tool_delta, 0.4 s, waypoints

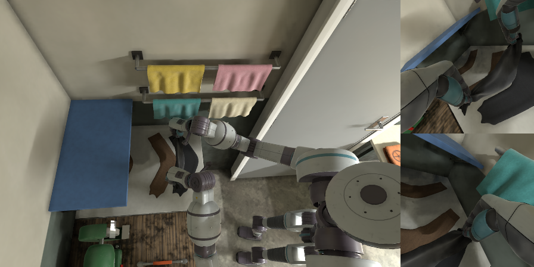R -40 1176 644, -7 100 4, -76 -8 64, 0, tips 20 48 153, 26 61 154, 5 61 154. L -24 1177 379, -7 100 3, 93 7 -37, 0, tips 20 -48 154, 25 -67 155, 4 -62 155. Base. Camera 2227, 7 87 48, 100 -8 0

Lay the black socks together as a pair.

R440452514495499500500t505528489i502483492m501490496 L542563515505500500500t504468486i503522491m502509495 B500500500
